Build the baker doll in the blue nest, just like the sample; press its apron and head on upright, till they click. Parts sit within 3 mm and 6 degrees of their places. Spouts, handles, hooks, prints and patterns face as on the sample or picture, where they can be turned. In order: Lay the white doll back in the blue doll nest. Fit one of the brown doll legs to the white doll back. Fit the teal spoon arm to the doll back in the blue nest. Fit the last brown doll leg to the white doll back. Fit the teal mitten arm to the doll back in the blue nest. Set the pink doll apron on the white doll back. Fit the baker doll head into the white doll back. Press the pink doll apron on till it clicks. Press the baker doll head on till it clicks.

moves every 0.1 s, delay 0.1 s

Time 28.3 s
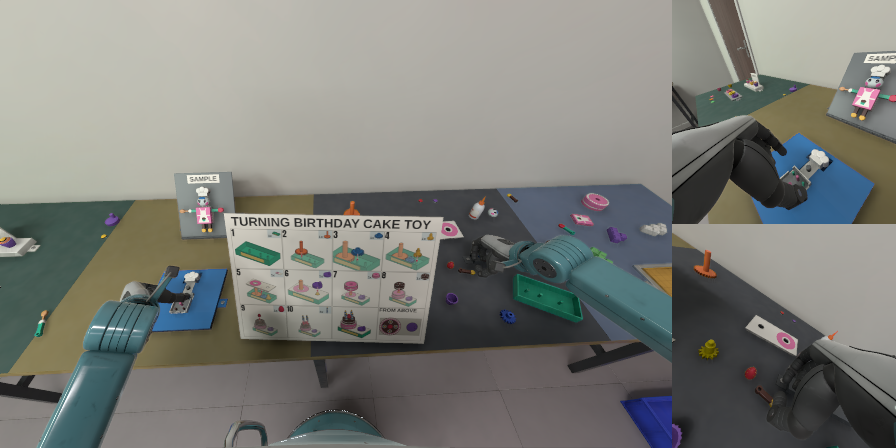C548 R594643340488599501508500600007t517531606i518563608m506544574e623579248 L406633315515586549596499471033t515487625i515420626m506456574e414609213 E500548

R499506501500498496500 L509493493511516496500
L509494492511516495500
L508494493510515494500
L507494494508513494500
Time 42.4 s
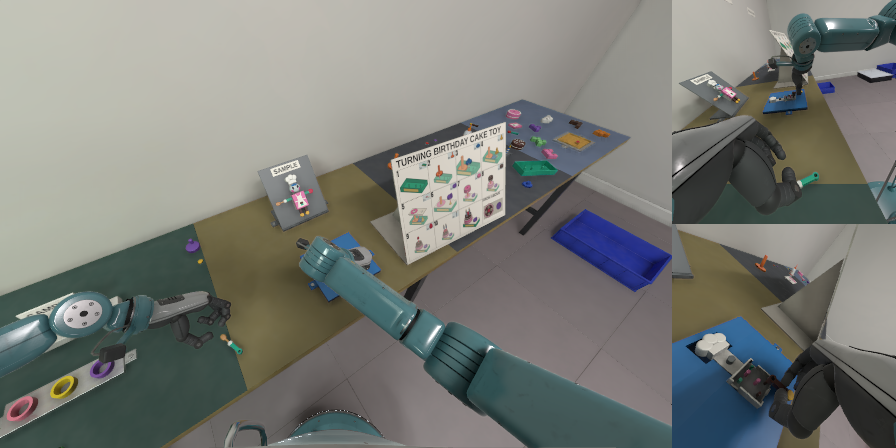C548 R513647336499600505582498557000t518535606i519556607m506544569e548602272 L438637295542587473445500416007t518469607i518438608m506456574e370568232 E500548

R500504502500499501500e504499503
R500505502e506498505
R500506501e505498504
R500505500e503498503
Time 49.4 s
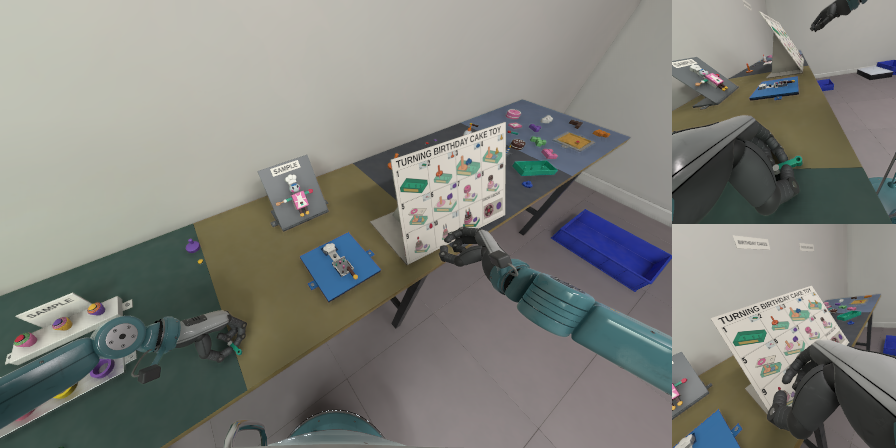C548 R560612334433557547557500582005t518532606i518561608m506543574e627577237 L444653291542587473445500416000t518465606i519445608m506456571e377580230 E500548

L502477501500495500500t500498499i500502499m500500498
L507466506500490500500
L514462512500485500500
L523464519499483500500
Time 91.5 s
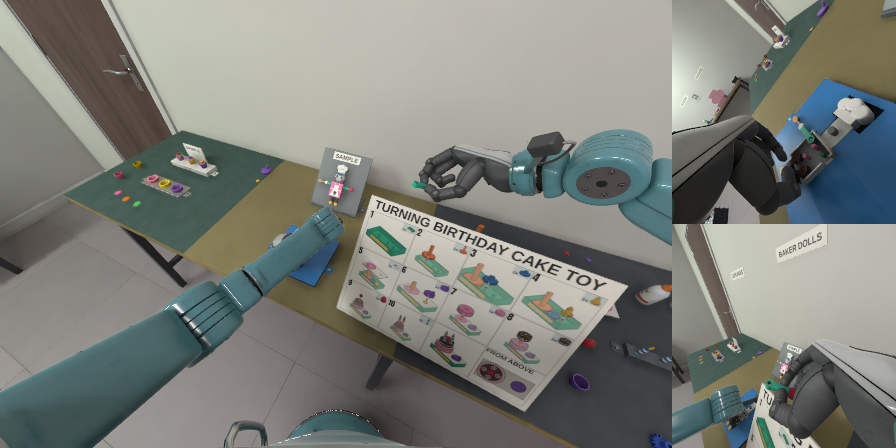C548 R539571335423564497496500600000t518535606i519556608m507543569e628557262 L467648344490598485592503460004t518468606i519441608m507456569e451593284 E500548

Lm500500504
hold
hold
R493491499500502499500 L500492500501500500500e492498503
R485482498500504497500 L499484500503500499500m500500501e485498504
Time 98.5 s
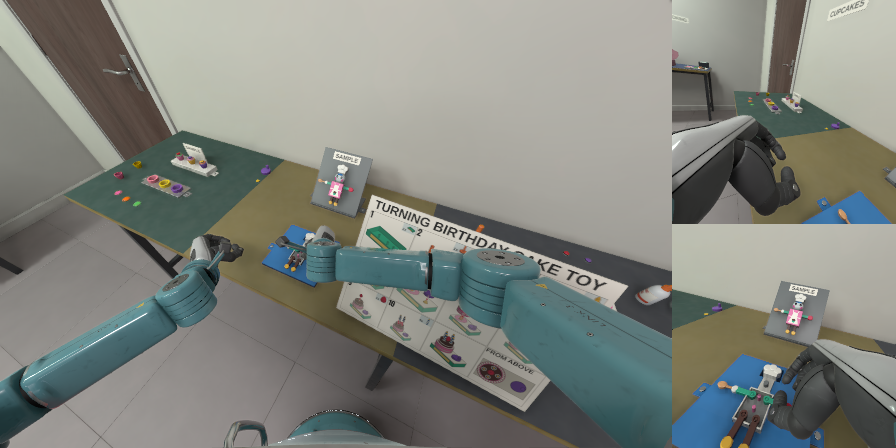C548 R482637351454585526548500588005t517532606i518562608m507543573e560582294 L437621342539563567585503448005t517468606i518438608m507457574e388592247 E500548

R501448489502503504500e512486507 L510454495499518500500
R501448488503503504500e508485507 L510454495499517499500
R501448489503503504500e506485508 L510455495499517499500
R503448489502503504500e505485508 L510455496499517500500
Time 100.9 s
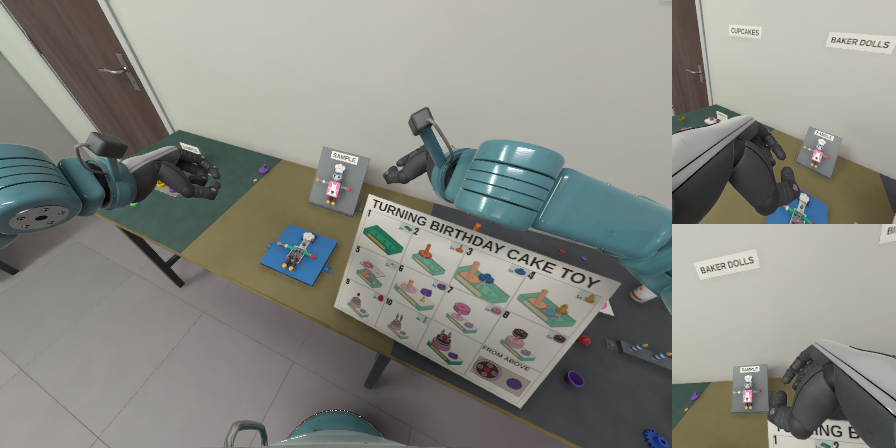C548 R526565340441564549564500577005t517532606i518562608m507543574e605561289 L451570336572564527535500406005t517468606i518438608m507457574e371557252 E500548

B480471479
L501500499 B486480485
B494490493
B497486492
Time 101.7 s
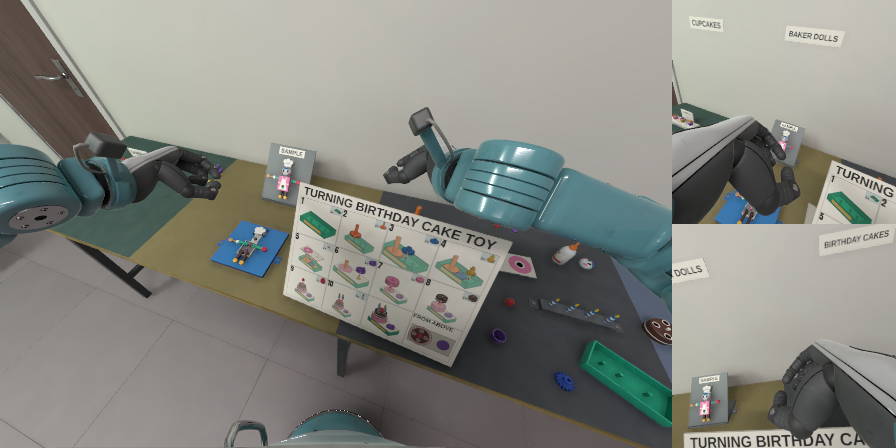C548 R526565340441564550564500576005t517532606i518562608m507543574e601561290 L450569336572564526534500406005t517468606i518438608m507457574e367557252 E500548

B493471483
L498501501 B497487492
B500491494
B501480489
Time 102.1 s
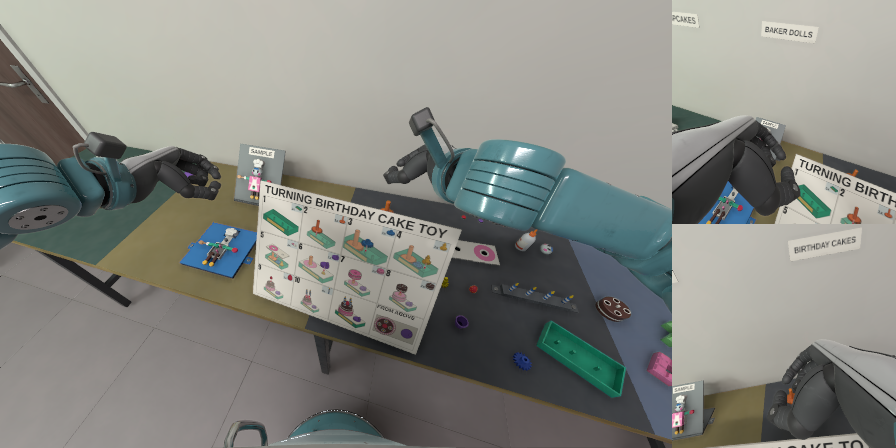C548 R526565340441564550564500577005t517532606i518562608m507543574e604561289 L450569336572564526534500406005t517468606i518438608m507457574e370557253 E500548

B500464480
B500451474
B500445470
B500445471
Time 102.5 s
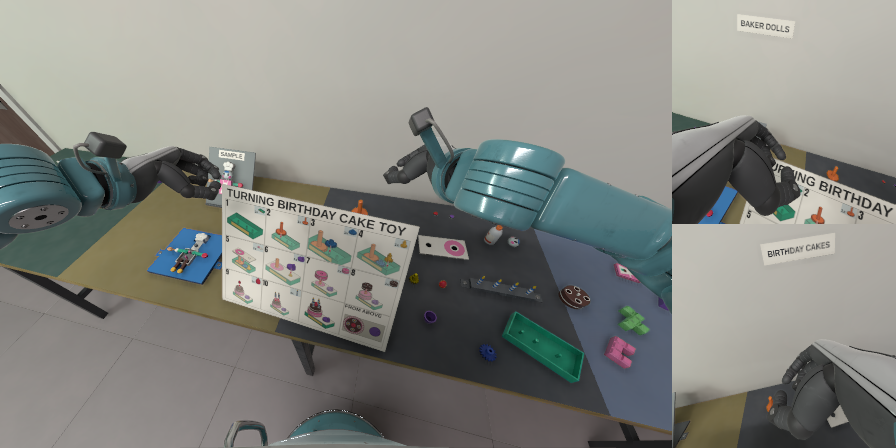C548 R526565340441564550564500577005t517532606i518562608m507543574e601561289 L450569336572564526534500406005t517468606i518438608m507457574e367557251 E500548

B499451474
B500462479
B500477487
B500490494
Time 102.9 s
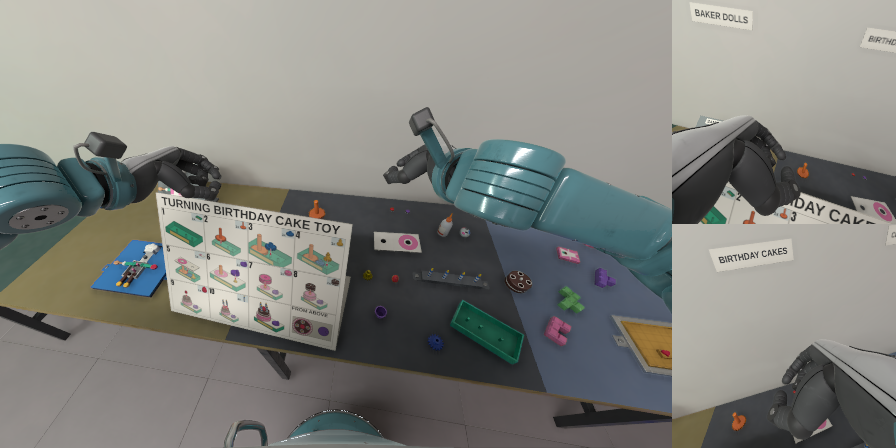C548 R526565340441564550564500577005t517532606i518562608m507543574e602561289 L450569336572564526534500406005t517468606i518438608m507457574e368557252 E500548

B502490494
B505477487
B507461478
B509450472
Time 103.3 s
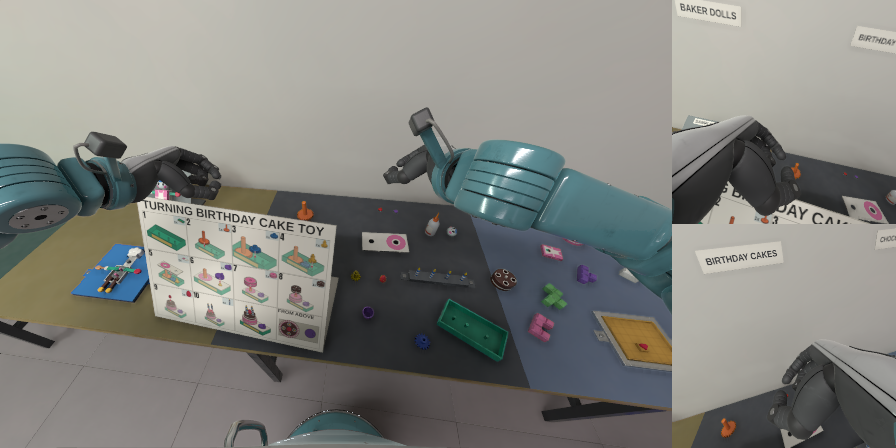C548 R526565340442564550564499577005t517532606i518562608m507543574e604561289 L451570336572564526534500406005t517468606i518438608m507457574e370557251 E500548

B510445470
B509447471
B508455474
B506467481
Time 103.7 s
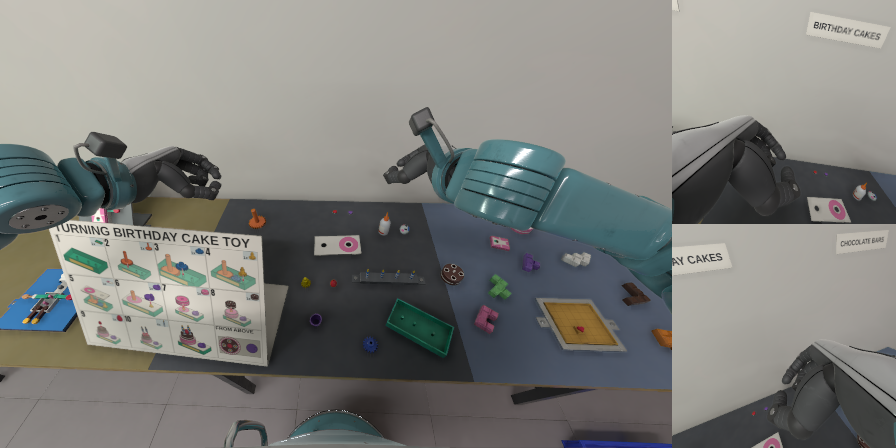C548 R526565340441564550564500577005t517532606i518562608m507543574e602561289 L450569336572564526534500406005t517468606i518438608m507457574e367557251 E500548

B503482490
B503492495
B507487491
B513473483
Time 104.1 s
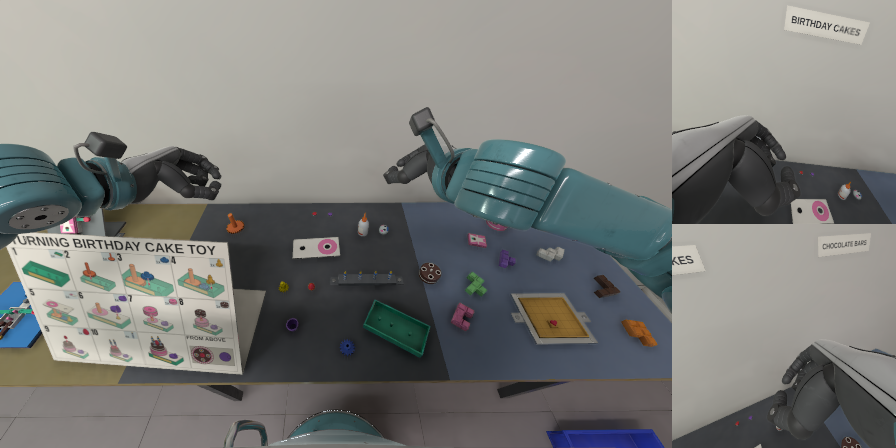C548 R526565340441564550564499577005t517532606i518562608m507543574e605561289 L451569336572564526534500406005t517468606i518438608m507457574e371557253 E500548

B518460476
B520455474
B518459477
B513471483
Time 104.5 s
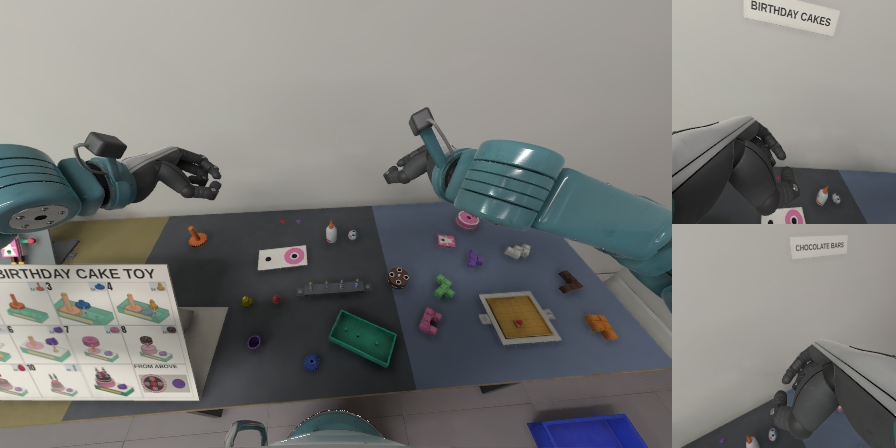C548 R526565340441564550564500577005t517532606i518562608m507543574e602561288 L450569336572564526534500406005t517468606i518438608m507457574e367557250 E500548

B506486491
B506492494
B513485490
B522474484
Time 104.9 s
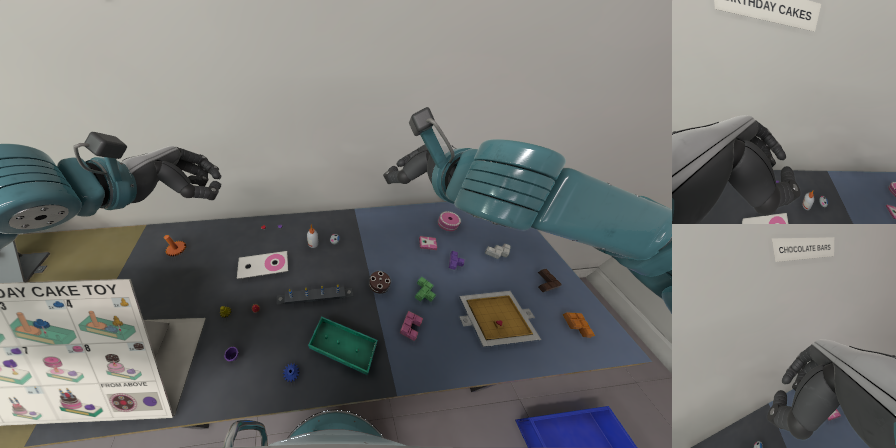C548 R526565341441564550564499577005t517532606i518562608m507543574e606561289 L451569336572564526534500406005t517468606i518438608m507457574e371557253 E500548

B526469481
B523473483
B513484490
hold
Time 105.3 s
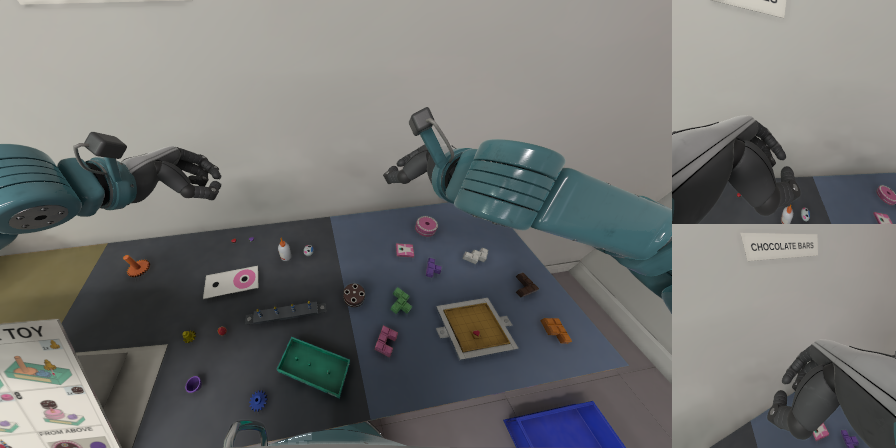C548 R526566340441564549564500577005t517532606i518562608m507543574e603561287 L450569335572564526534500406005t517468606i518438608m507457574e369557251 E500548

hold
hold
hold
hold
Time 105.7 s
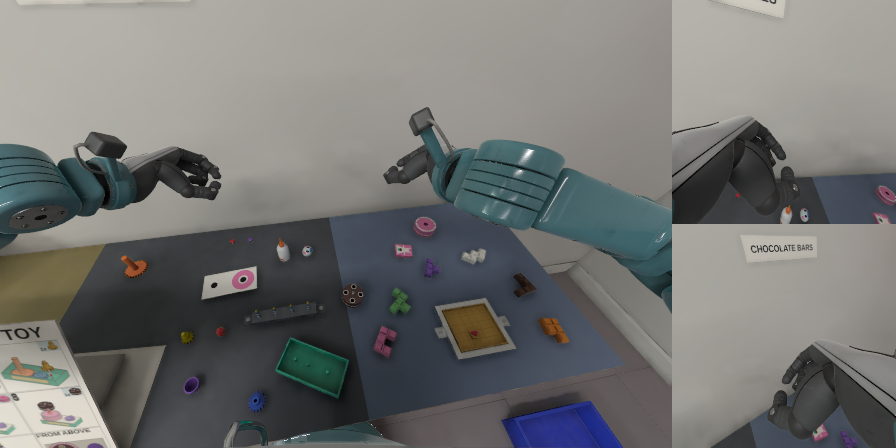C548 R526565340441564550564500577005t517532606i518562608m507543574e606561288 L450569336572564526534500406005t517468606i518438608m507457574e371557253 E500548

hold
hold
Le499495500
Le498488500
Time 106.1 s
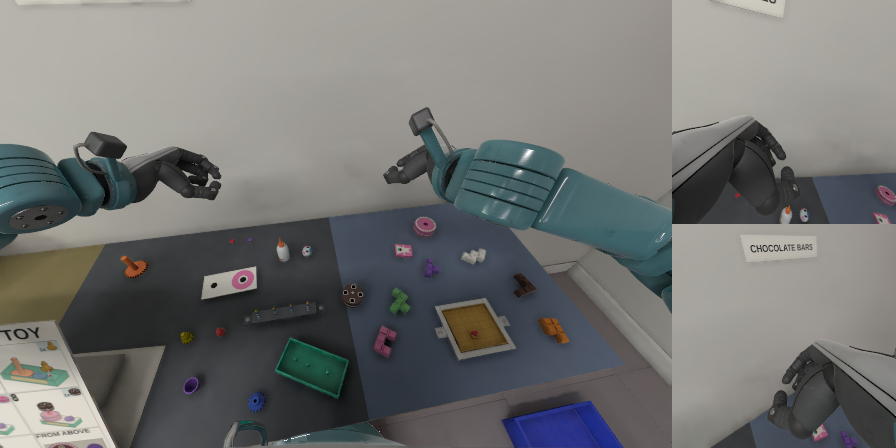C548 R526565340441564550564500577005t517532606i518562608m507543574e605561288 L450569336572564526534500406005t517468606i518438608m507457574e371557253 E500548

Le496483499
Le496481499
Le497484499
Le498487499
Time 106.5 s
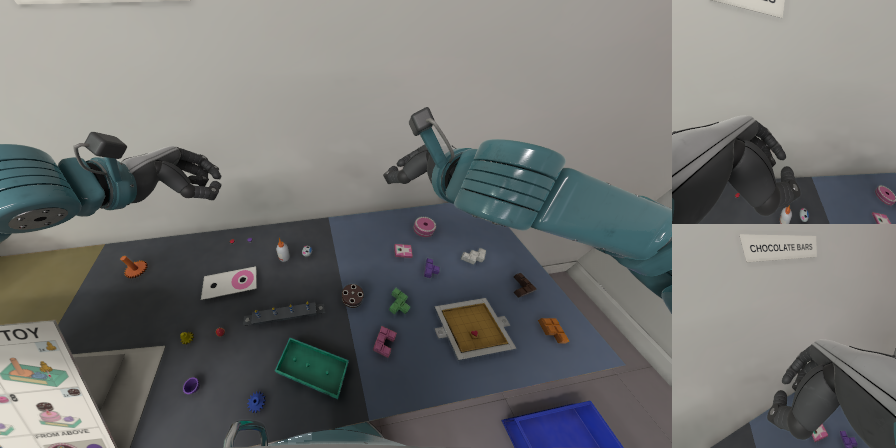C548 R526565340441564550564500577005t517532606i518562608m507543574e605561288 L450569336572564526534500406005t517468606i518438608m507457574e369551252 E500548

Le499488500
Le499488500
Le499489500
Le499489500
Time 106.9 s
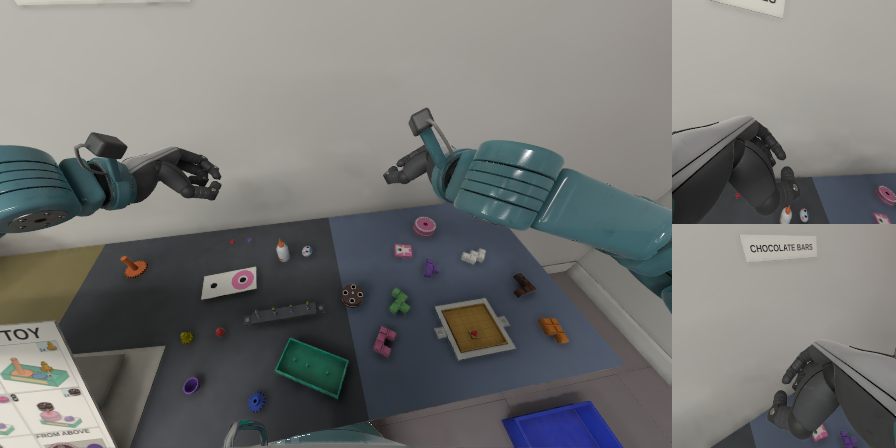C548 R526565340441564550564500577005t517532606i518562608m507543574e605561288 L450569336572564526534500406005t517468606i518438608m507457574e369546252 E500548

Le499488500
hold
Le500492500
Le499488500
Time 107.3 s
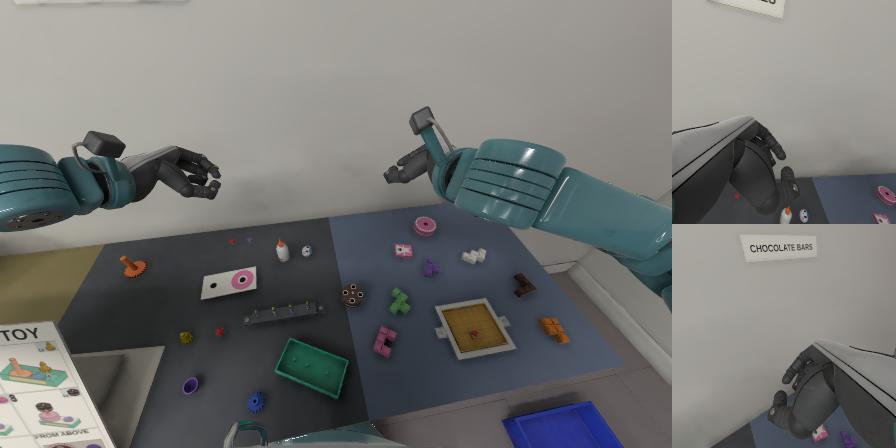C548 R526565340441564550564500577005t517532606i518562608m507543574e605561288 L450569336572564526534500406005t517468606i518438608m507457574e368541252 E500548

hold
hold
hold
hold
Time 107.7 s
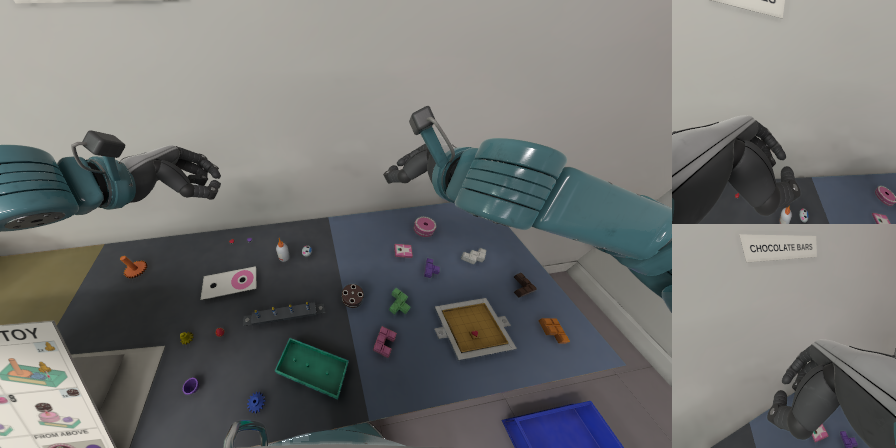C548 R526565340441564550564500577005t517532606i518562608m507543574e605561288 L450569336572564526534500406005t517468606i518438608m507457574e368538252 E500548

hold
Lt501505506i499494508
Lt501515515i497479516
Lt501530518i496464515
Lt501537511i499468508
Lt498526503i501478499
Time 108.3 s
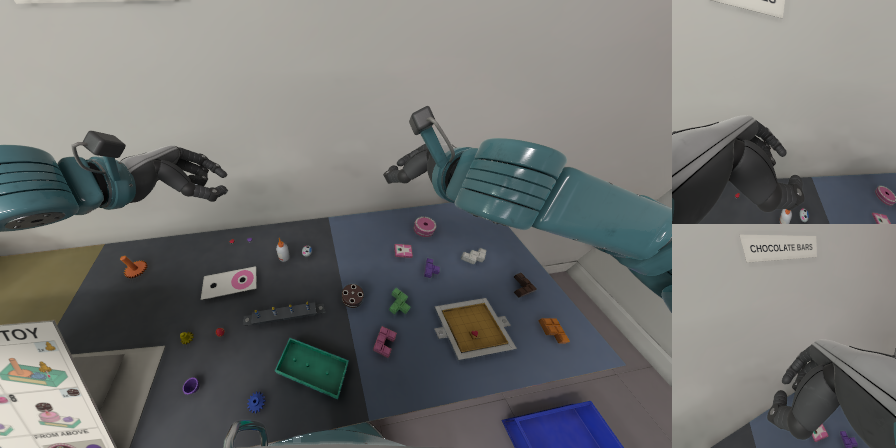C548 R526565340441564550564500577005t517532606i518562608m507543574e605561288 L450569336572564526534500406031t518482621i514417624m507457574e368538252 E500548

Lt497515498
Lt497507498
hold
Li500499500
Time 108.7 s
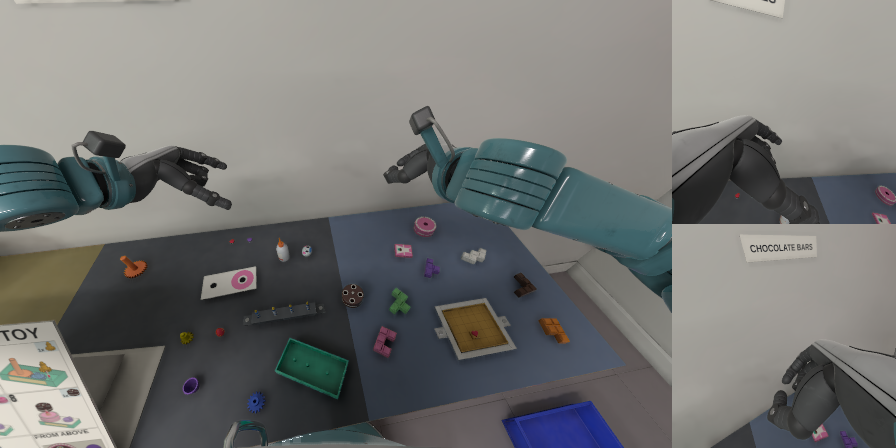C548 R526565340441564550564500577005t517532606i518562608m507543574e605561288 L450569336572564526534500406069t516510623i515395624m507457574e368538252 E500548

Rt500498502i499502503
Rt501490511i498513512
Rt501477518i496529517
Rt500466515i497534512
Rt500468507i500527504
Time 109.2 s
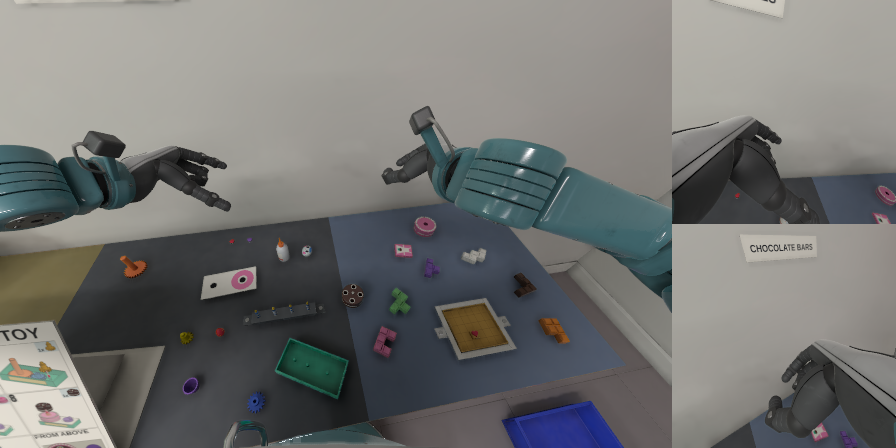C548 R526565340441564550564500577022t518522617i515576621m507543574e605561288 L450569336572564526534500406072t515512623i515394623m507457574e368538252 E500548

Rt498477500i502514499
Rt497489498i501507498
hold
hold
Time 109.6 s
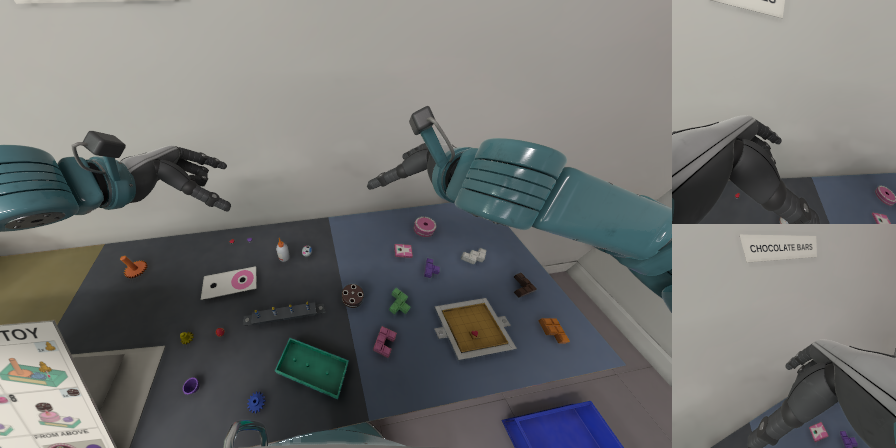C548 R526565340441564550564500577069t516489624i515603624m507543574e605561288 L450569336572564526534500406071t515512623i515394624m507457574e368538252 E500548

R503510501500503500500t500503501i500492502 L505510504499502503500t500491502i500509502
R506520502499507499500t500509501i500486502 L511521509498504506500t500485502i500515502
R509531504498511498500t500514501i500484501 L517531515497506509500t500484501i500517501
R511537505498514498500t500513500i500494500e492516498 L520538518497507511500t500488500i500512500
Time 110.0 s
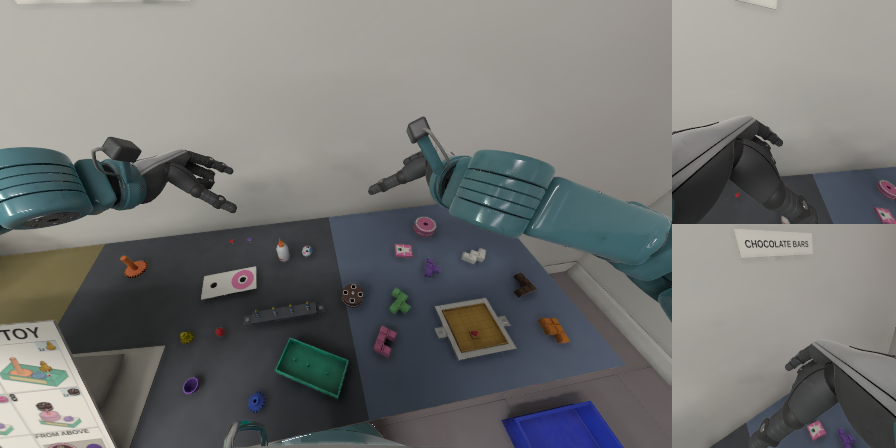C548 R527569341444565552568500574064t515492624i515597625m507543574e605563288 L452573337570567523531500405060t515505624i515402625m507457574e370538257 E500548

R512543505498516498500t500509500i500496500e491518497 L522543520497508513500t500490500i500511500
R513546505498517498500t500502500i500495500m500500499e489521497 L523545520497508514500i500506500
R514548505497518498500t500502500i500498500m499500500e487522497 L523547520497508514500t500494500i500505500e530506541
R514547506497518499500t500505500i500498500m500500499e486522496 L523548519498508514500t500496500i500503500e532507539
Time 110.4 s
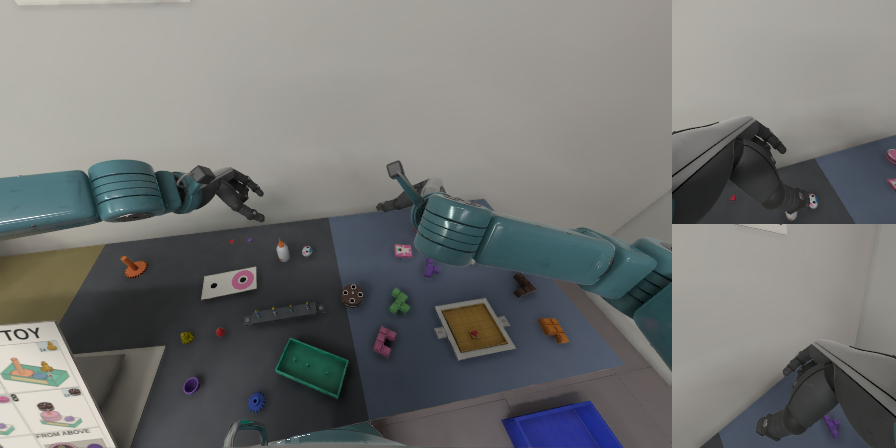C548 R533587343458568561582500557046t515505625i515588625m507543574e601571287 L461592345559580512520500402038t515491625i515417625m507457574e379541274 E500548

R513546506497517499500t500502500i500501500m500500501e486521496 L522548518499509514500
R513547505497517499500e485520496 L520549516499509514500i500504500m500500499
R513546506497517499500e482525492 L518550514499508514500i499500500m499500500
R513546506497517499500e478533486 L516551513500508514500t500498500i500502500
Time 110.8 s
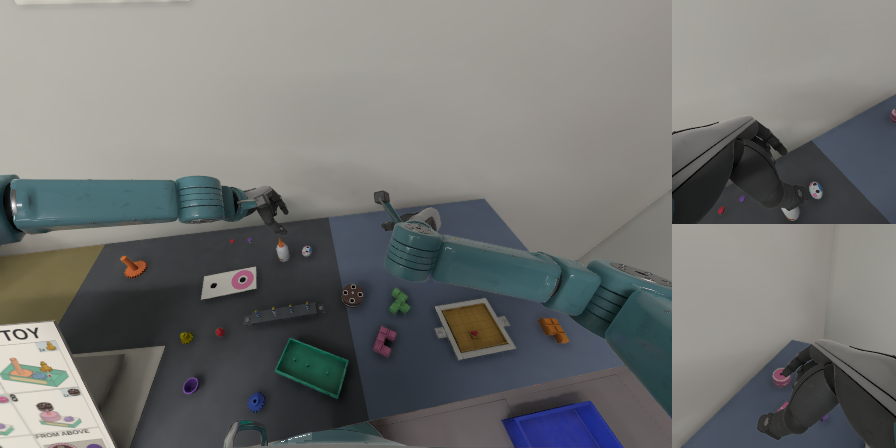C548 R539607346476571566594500534043t515507625i515587625m506543574e595580285 L470613352542591503507500400033t515487625i515421625m507457574e393545289 E500548

R514547506497518499500e474537481 L513549510500508513500t500499500i500499500
R514546506497517499500e471535479 L511545508500507512500i500499500
R513542505497516500500e471528481 L508536505501506510500
R511538504498514500500e472522484 L505527503501504507500
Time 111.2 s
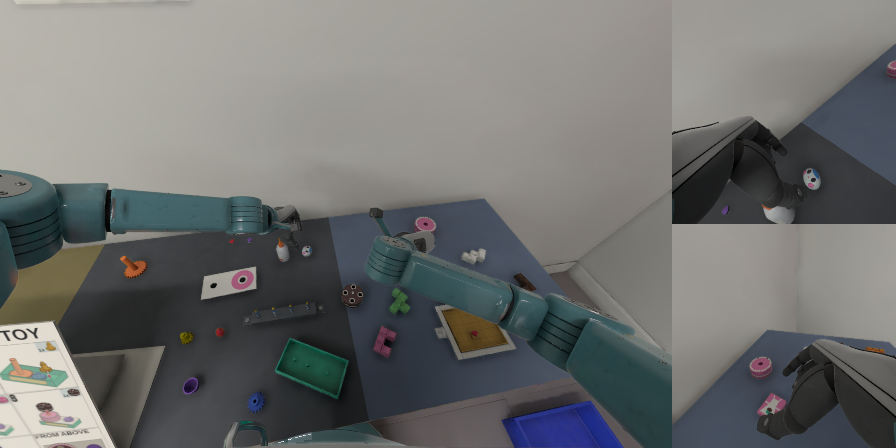C548 R546627349494574566600500509043t515507625i515587625m506543575e585594278 L475634357524597498496499400032t515486625i515421625m506457574e408552297 E500548

R508530504498511500500e476516488 L502514502501502504500
R506522503499508500500e481511492
R504511502e490506496
R501503500500501500500
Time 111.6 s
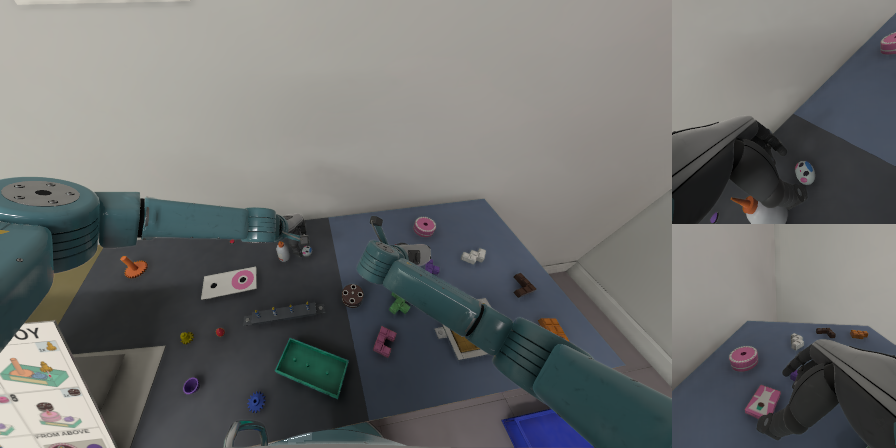C548 R550640350505577564600500492043t515507625i515587625m506543575e574601273 L476641358517599499492500400032t515486625i515420625m506457574e413556299 E500548

hold
hold
hold
hold
L504506500
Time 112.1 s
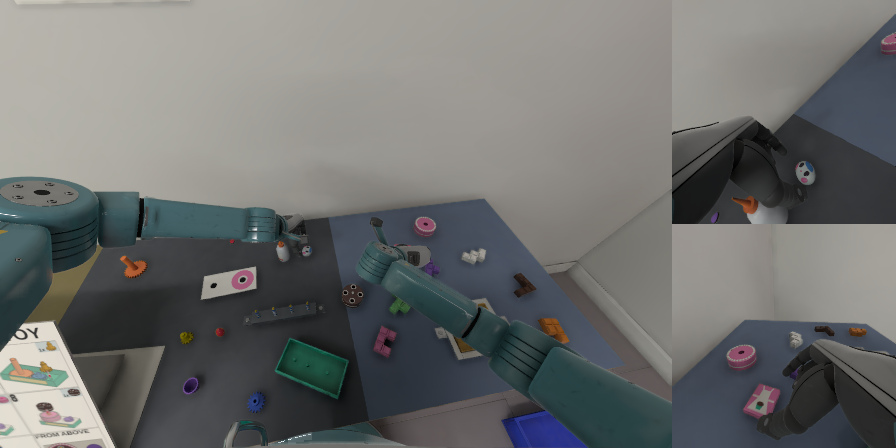C548 R551641350506577564600500491043t515507625i515587625m506543575e574602272 L476641358517598499492500400032t515486625i515420625m506457574e413556299 E500548

L507511500
L507514499
L505514499
L503511499
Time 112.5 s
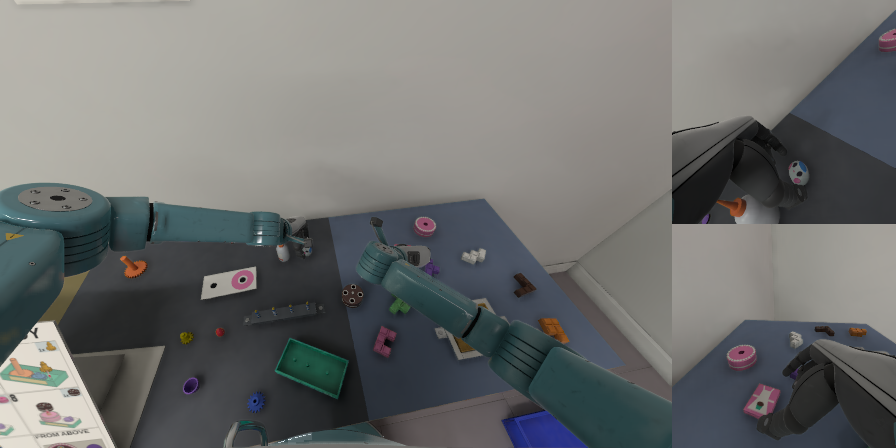C548 R550641350506577564600500491043t515507625i515587625m506543575e574602272 L478645357517599499492500400032t515486625i515420625m506457574e416559299 E500548

L502508500
L501504500
L500502500
hold
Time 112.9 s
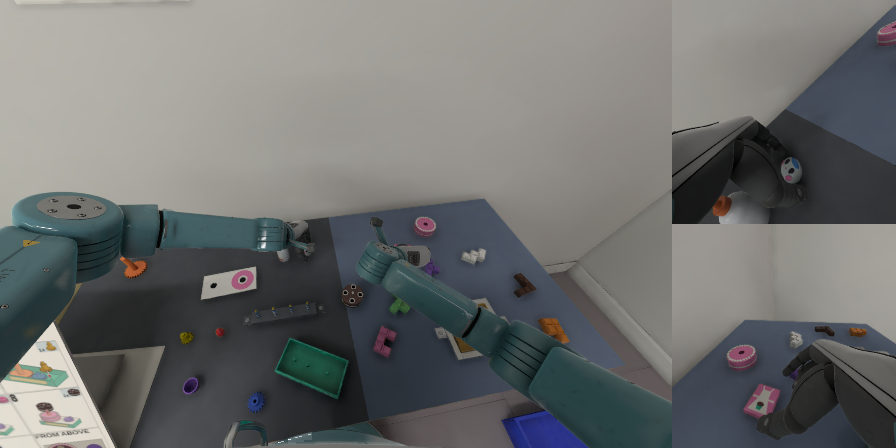C548 R551641350506577564600500491043t515507625i515587625m506543575e574602272 L479648357517598499492500400032t515486625i515420625m506457574e417562299 E500548

hold
Lt500497500i500503500
Lt500495500i500505500
Li500505500
Lt500495500i500505500
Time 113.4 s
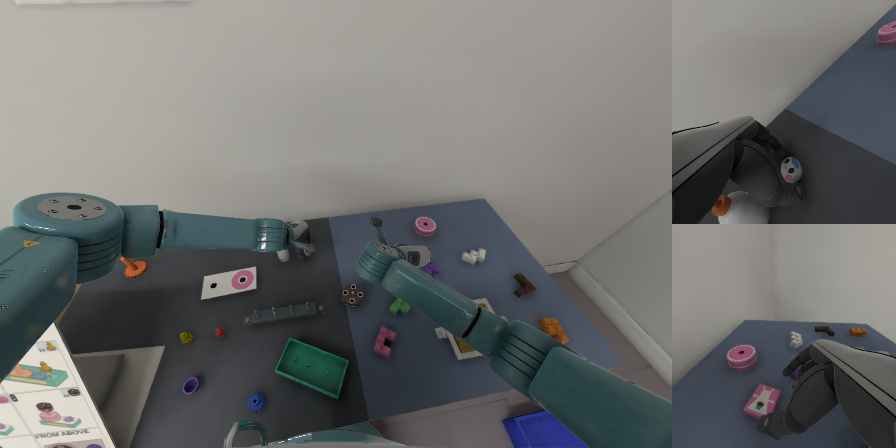C548 R551641350506577564600500491043t515507625i515587625m506543575e574602272 L479648357517598499492500400028t515483625i515424625m506457574e417562299 E500548

Lt500496500i500505500
Lt500496500i500505500
Lt500495500i500505500
Lt500495500i500505500
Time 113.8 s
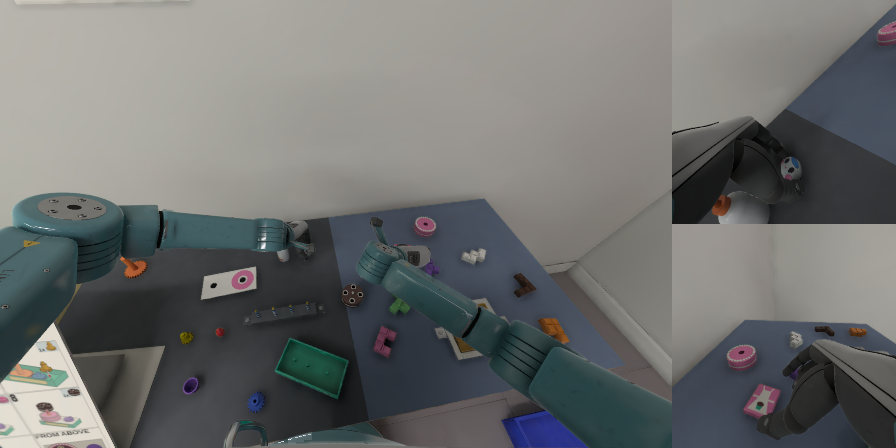C548 R551641350506577564600500491043t515507625i515587625m506543575e574602272 L479648357517598499492500400021t515478625i515429626m506457574e417562299 E500548

Lt500499499i500502499
Lt500495499i500506499m501500499
Lt500494498i500507498m501500497
Lt500493499
Li501507499m500500497
Lt500493499m500500497
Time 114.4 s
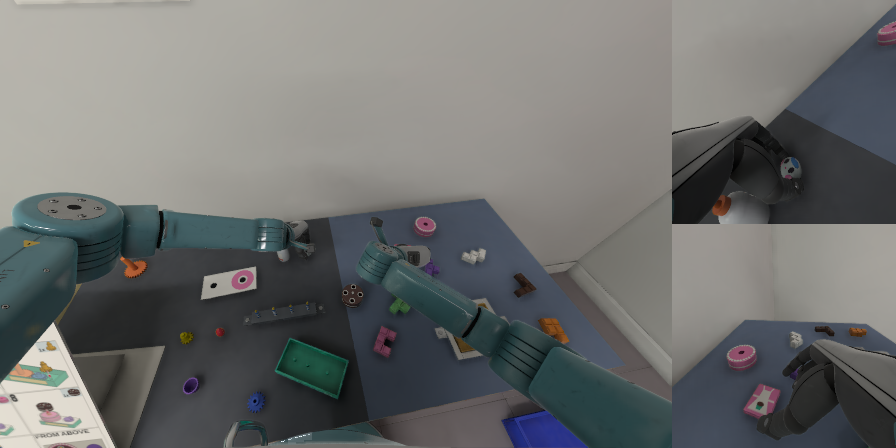C548 R551641350506577564600500491043t515507625i515587625m506543575e574602272 L479648357517598499492500400018t515477624i515431625m507457572e417562299 E500548

Lm500500497
R501501501 Lm500500497
R501505507e493501500
R502509514e487502500 Lm500500497
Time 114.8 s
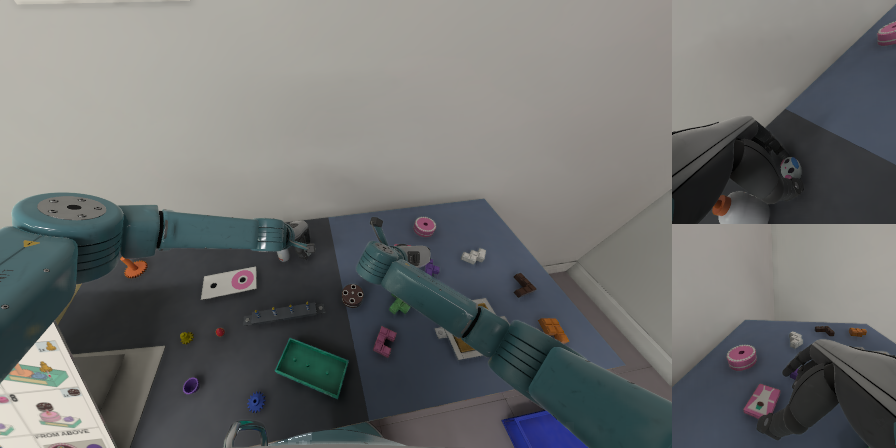C548 R551641350506577564600500491043t515507625i515587625m506543575e574602272 L479648357517598499492500400018t515477624i515430626m507457568e417562299 E500548

R502513515
R502514512
R501512508 Lm500499499
R500510504
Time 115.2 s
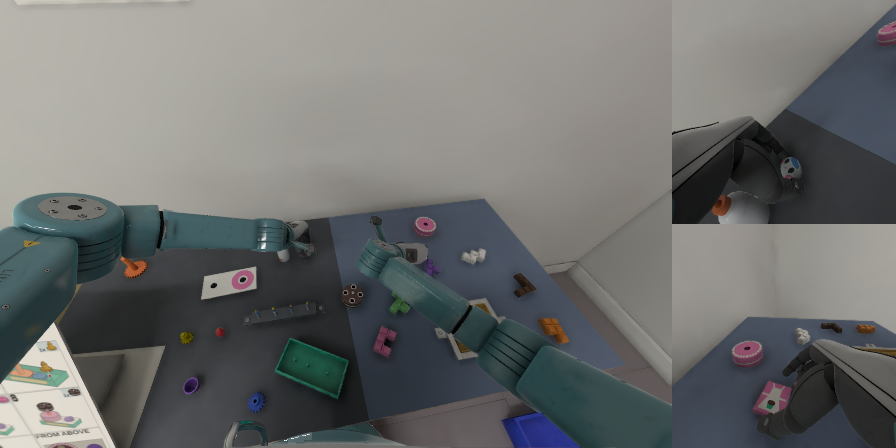C548 R552646356506577564600500491043t515507625i515587625m506543575e569602273 L479648357517598499492500400018t515477624i515430626m507457565e417562299 E500548

R500506501
hold
hold
R500500500
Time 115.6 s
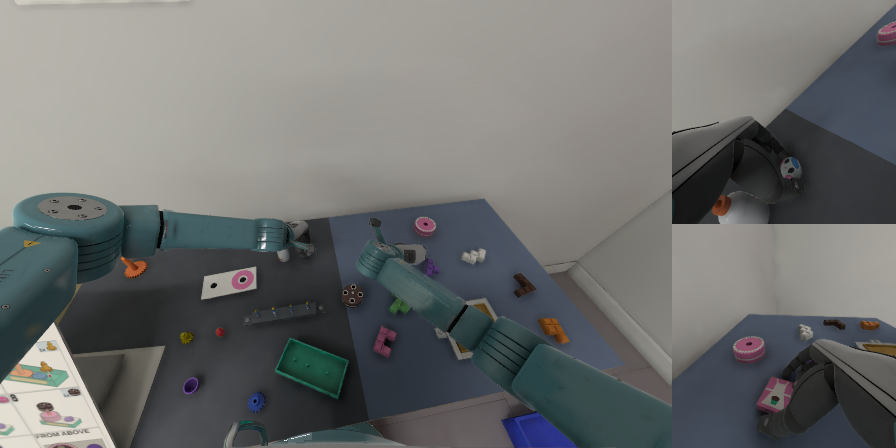C548 R551649357506577564600500491043t515507625i515587625m506543575e568602273 L479648357517598499492500400019t515477624i515430626m507456565e417562299 E500548

Rt500502500i500497500
Rt500504500i500495500
Ri500495500
Rt500504500i500495500
Rt500504500i500495500
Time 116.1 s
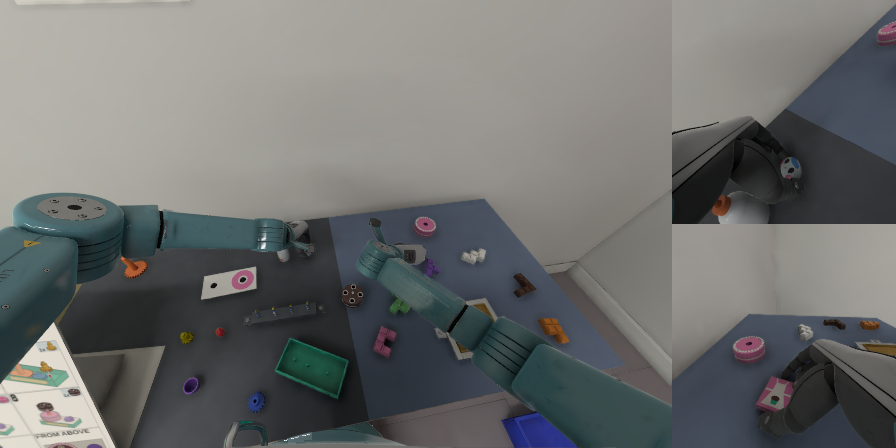C548 R551649357506577564600500491038t516510625i515582625m506543575e568602273 L479648357517598499492500400019t515477624i515430626m507456565e417562299 E500548

Ri500495500
Rt500503500i500495500
Rt500504500i500495500
Ri500495500
